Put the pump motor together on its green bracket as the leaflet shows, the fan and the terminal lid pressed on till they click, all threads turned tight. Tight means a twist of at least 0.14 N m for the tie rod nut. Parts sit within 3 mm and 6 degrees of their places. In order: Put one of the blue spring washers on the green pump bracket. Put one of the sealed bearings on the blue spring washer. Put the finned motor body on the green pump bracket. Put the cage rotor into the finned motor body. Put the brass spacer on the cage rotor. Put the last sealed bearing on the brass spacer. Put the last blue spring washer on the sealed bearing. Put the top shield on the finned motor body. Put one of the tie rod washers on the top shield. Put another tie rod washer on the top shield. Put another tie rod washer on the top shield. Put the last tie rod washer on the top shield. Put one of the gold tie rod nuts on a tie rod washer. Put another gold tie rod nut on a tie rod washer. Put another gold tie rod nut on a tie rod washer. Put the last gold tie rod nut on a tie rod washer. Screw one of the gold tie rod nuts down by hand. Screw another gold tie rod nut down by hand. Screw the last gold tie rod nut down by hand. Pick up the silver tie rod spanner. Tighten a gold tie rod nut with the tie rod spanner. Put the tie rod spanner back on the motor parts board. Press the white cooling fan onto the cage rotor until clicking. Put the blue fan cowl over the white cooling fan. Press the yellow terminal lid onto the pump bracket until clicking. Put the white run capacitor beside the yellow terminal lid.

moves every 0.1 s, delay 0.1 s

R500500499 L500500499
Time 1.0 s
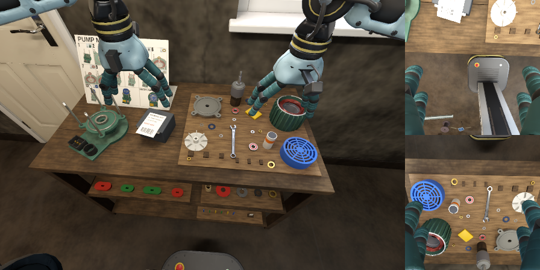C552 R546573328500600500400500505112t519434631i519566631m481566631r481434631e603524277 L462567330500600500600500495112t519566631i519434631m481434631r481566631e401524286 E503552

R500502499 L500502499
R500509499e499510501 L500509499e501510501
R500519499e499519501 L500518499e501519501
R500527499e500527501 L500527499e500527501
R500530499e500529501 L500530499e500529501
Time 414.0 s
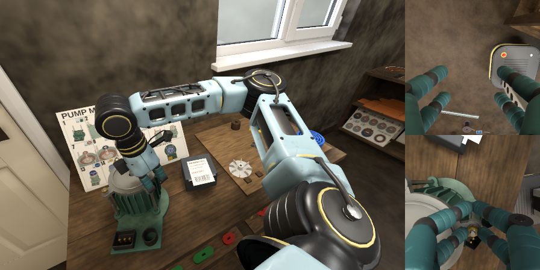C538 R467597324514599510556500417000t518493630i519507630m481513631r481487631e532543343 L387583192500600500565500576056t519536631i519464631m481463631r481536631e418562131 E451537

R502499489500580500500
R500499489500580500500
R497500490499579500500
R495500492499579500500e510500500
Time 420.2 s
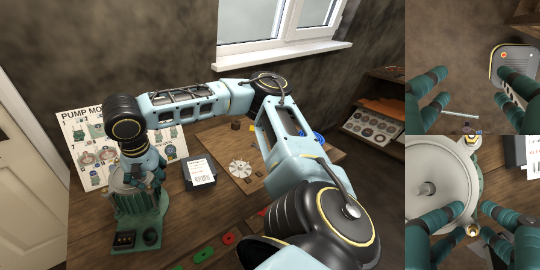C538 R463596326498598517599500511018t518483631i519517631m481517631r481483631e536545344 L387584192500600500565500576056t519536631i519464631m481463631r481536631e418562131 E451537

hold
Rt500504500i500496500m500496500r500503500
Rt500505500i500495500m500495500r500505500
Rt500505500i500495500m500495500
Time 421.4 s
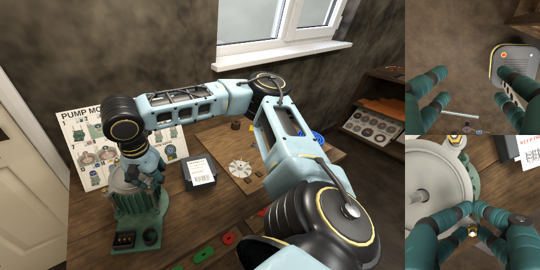C538 R464597326502599517599500487000t518494630i519507631m481513631r481488631e535545344 L387584192500600500565500576056t519536631i519464631m481463631r481536631e418562131 E451537

R509499494501578500500e491494499
R508500492501579500500e491497499
R507500491500579500500e495497499
R505500490500579500500
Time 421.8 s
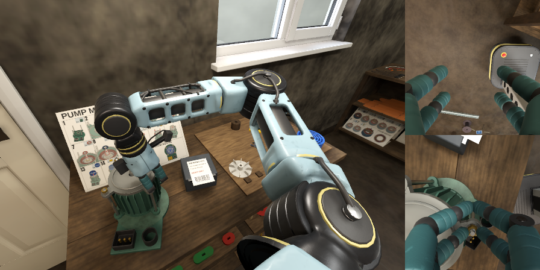C538 R467596324514599510556500417000t518494630i519507630m481512631r481487631e532543343 L387583192500600500565500576056t519536631i519464631m481463631r481536631e418562131 E451537

R503500490500579500500
R500500490500580500500
R498500490499580500500e506500500
R496499491499580500500e510499500
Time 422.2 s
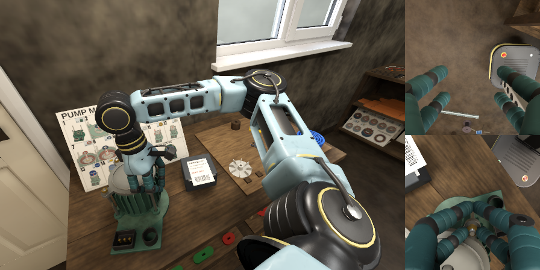C538 R468596321516599498484501401000t518494630i519507630m481512631r481487631e533543343 L387583192500600500565500576056t519536631i519464631m481463631r481536631e418562131 E451537

R494499492499579500500e512499500
R493499494499579500500e513497499
R492500496499579500500
R491500498500580500500
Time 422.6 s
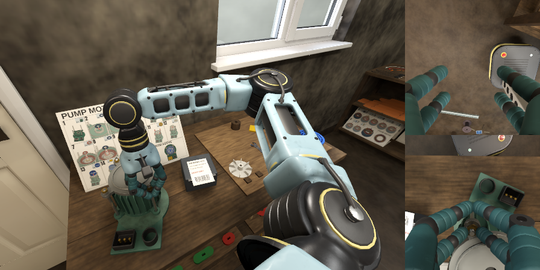C538 R465596318507599485409500459000t518494630i519507630m481512631r481487631e536543343 L387583192500600500565500576056t519536631i519464631m481463631r481536631e418562131 E451537

R491500499500580500500
R491499502500580501500e512497498
R492499504499579501500e513496498
R493499506499579501500e511495498
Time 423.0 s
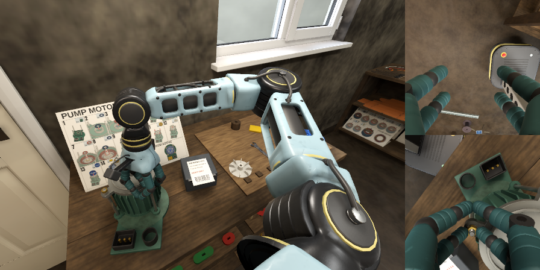C538 R462596318493599485410500543000t518494630i519507630m481512631r481487631e540542343 L387583192500600500565500576056t519536631i519464631m481463631r481536631e418562131 E451537

R495499507499579501500e508495498
R496500509500579501500e504494498
R499500509500579501500e500493498
R501500510500580501500e497491498
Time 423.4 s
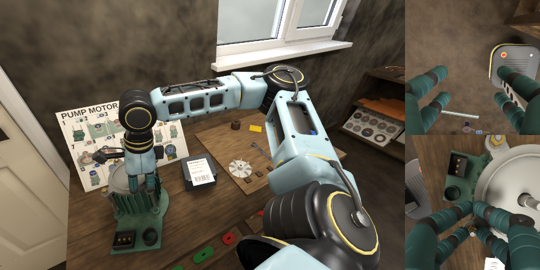C538 R460596321484599496475500597000t518494630i519507630m481512631r481487631e543540342 L387583192500600500565500576056t519536631i519464631m481463631r481536631e418562131 E451537

R503500509500580501500e493490498
R505499509500578501500m500495498e491490498
R505500506501560500500
R503499504501536500500
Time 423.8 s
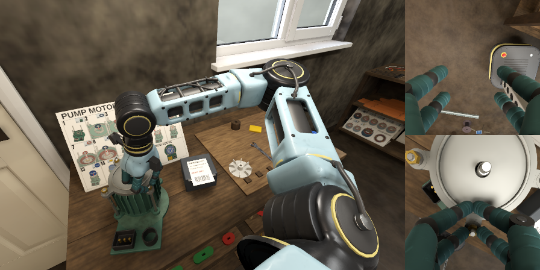C538 R460596324486599509557500582000t518494630i519507630m481512631r481488630e542538342 L387583192500600500565500576056t519536631i519464631m481463631r481536631e418562131 E451537

R502500501
R501500500500506500500
hold
hold
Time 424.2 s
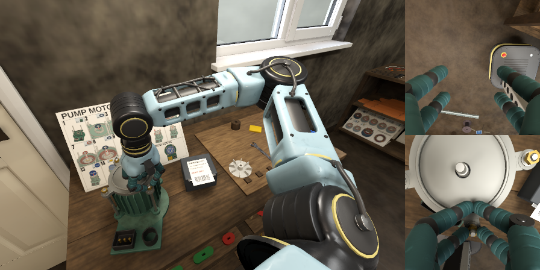C538 R461596325488598513573500568000t518494630i519507630m481513631r481488630e540537341 L387583192500600500565500576056t519536631i519464631m481463631r481536631e418562131 E451537

hold
hold
Rt500499500i500499500m500496499r500502500
Rt500494500i500504500m500500499r500499500
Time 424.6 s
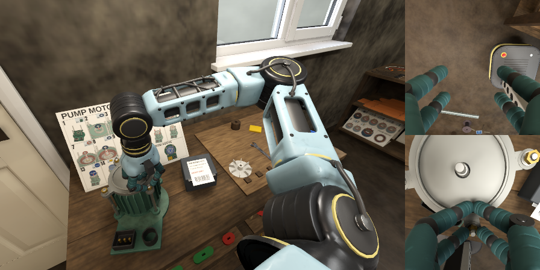C538 R461596325488599513573500568000t518494630i519507630m481513631r481488630e540537341 L387583192500600500565500576056t519536631i519464631m481463631r481536631e418562131 E451537

Rt500490501i500509501m500503500r500495501
Rt500491501i500509501m500504500
Rr500496501
Rr500498500
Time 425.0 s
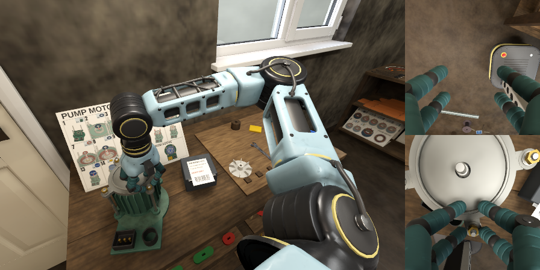C538 R461596325488599513573500568015t518484631i519515631m481516631r481484631e540537341 L387583192500600500565500576056t519536631i519464631m481463631r481536631e418562131 E451537

hold
hold
R501499500
hold
R501498500
R501497500
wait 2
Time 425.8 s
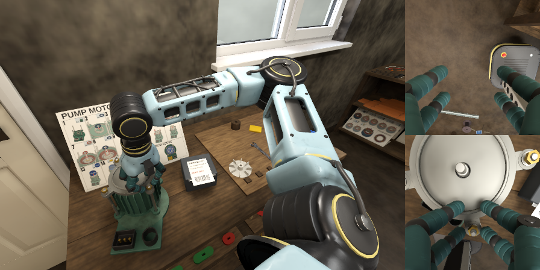C538 R461596325488599513573500568018t518483631i519517631m481517631r481483631e540536341 L387583192500600500565500576056t519536631i519464631m481463631r481536631e418562131 E451537

hold
R502488500500498500500
R502479501500493500500
R502476504500480500500
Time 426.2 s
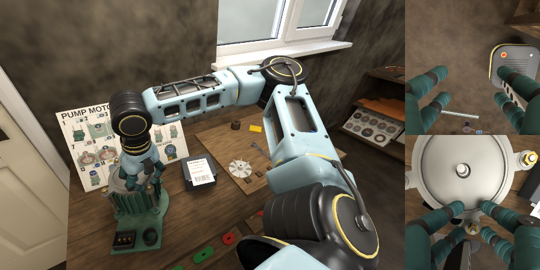C538 R461594325488599513573500569018t518483631i519517631m481517631r481483631e540536341 L387583192500600500565500576056t519536631i519464631m481463631r481536631e418562131 E451537

R502481507500465500500
R502488510500451500500e514506500
R502494513500441500500e514509501
R502497514500435500500e511510501
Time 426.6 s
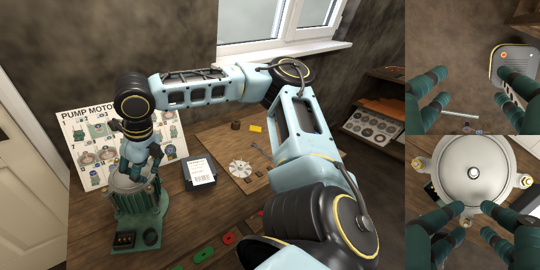C538 R461588327485599507542500591018t518483631i519517631m481517631r481483631e543537341 L387583192500600500565500576056t519536631i519464631m481463631r481536631e418562131 E451537

R502499514500432501500e507509501
R501500514500431501500
R501500514500431501500
R501500514500431500500
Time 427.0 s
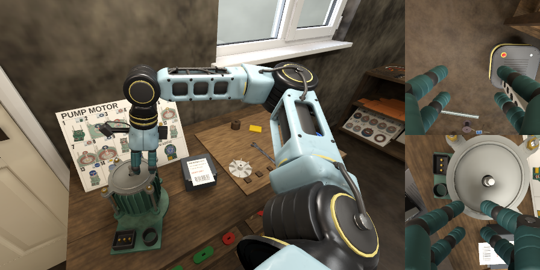C538 R461588331484599495470500595018t518483631i519517631m481517631r481483631e546540341 L387583192500600500565500576056t519536631i519464631m481463631r481536631e418562131 E451537

R501500514500431500500
R501500514500431500500e482503503
R501500513500430501500e481500502
R501500513500430501500e478500502
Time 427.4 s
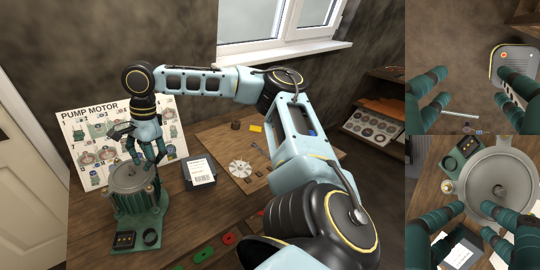C538 R461588336492599485412500548018t518483631i519517631m481517631r481483631e543542342 L387583192500600500565500576056t519536631i519464631m481463631r481536631e418562131 E451537

R501500513500431501500e478499501
R501500513500431500500e476500501
R501501512501431500500e478499500
R501500512501431500500e479500500
